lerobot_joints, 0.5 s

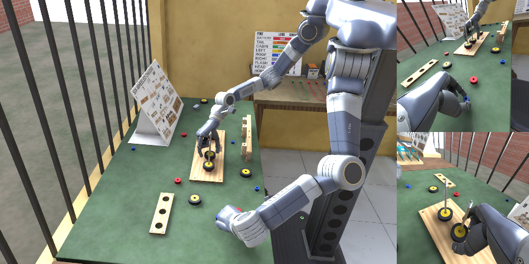R joints 32 32 -81 75 50 -40 11, 469 47 41, -19 38 -91, 86 50 3, 39, tips 15 9 124, 15 84 126, 6 43 74, -10 41 65, -22 39 58. L joints 81 39 -62 50 78 -92 -79, 351 399 16, -27 -33 -91, -71 70 -5, 6, tips 17 -30 125, 16 -57 125, 6 -44 74, -10 -41 66, -22 -39 59. Torso joints 680. Base. Camera 424 1051 776, 8 -84 -53, -99 -10 1
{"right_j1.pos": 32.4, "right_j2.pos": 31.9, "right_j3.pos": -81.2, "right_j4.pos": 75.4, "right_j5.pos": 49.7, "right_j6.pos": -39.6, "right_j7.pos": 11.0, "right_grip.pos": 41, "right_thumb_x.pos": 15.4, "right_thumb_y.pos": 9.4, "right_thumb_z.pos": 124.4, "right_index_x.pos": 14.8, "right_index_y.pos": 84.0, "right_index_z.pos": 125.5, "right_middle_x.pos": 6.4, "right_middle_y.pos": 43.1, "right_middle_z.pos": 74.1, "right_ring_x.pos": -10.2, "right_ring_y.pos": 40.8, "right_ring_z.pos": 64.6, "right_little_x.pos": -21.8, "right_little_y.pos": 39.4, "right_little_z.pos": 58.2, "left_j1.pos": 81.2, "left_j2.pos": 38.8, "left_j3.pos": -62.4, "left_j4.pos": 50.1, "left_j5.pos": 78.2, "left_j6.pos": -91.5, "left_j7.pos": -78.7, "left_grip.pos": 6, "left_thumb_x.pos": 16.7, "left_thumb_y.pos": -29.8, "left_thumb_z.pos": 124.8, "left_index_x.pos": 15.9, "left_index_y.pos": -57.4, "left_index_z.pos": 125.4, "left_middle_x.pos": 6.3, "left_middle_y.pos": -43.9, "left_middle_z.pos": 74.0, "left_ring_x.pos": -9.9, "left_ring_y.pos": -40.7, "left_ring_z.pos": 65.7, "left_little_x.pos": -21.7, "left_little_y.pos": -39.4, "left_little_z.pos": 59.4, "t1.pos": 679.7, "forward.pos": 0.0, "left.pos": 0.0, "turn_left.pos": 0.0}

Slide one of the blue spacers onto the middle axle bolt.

{"right_j1.pos": 32.4, "right_j2.pos": 31.9, "right_j3.pos": -81.1, "right_j4.pos": 75.6, "right_j5.pos": 49.6, "right_j6.pos": -39.8, "right_j7.pos": 11.2, "right_grip.pos": 41, "right_thumb_x.pos": 15.4, "right_thumb_y.pos": 9.6, "right_thumb_z.pos": 124.4, "right_index_x.pos": 15.2, "right_index_y.pos": 84.1, "right_index_z.pos": 125.5, "right_middle_x.pos": 6.4, "right_middle_y.pos": 43.4, "right_middle_z.pos": 73.6, "right_ring_x.pos": -10.2, "right_ring_y.pos": 39.8, "right_ring_z.pos": 65.9, "right_little_x.pos": -21.2, "right_little_y.pos": 39.4, "right_little_z.pos": 58.7, "left_j1.pos": 81.3, "left_j2.pos": 38.6, "left_j3.pos": -62.3, "left_j4.pos": 50.2, "left_j5.pos": 78.3, "left_j6.pos": -91.6, "left_j7.pos": -78.8, "left_grip.pos": 0, "left_thumb_x.pos": 15.7, "left_thumb_y.pos": -39.1, "left_thumb_z.pos": 122.7, "left_index_x.pos": 17.0, "left_index_y.pos": -51.4, "left_index_z.pos": 123.2, "left_middle_x.pos": 6.4, "left_middle_y.pos": -44.0, "left_middle_z.pos": 68.5, "left_ring_x.pos": -9.9, "left_ring_y.pos": -40.7, "left_ring_z.pos": 61.4, "left_little_x.pos": -20.5, "left_little_y.pos": -39.4, "left_little_z.pos": 56.1, "t1.pos": 679.7, "forward.pos": -0.1, "left.pos": -0.1, "turn_left.pos": 0.0}
